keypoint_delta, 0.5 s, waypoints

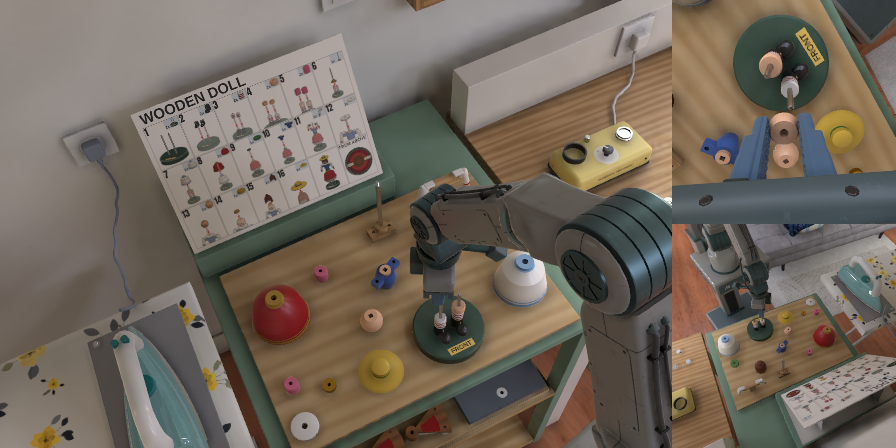R 71 1029 558, 1 100 0, -9 0 -100, 23. Camera 1201, -8 82 56, 100 10 0

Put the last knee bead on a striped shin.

R506512493500500496501500506
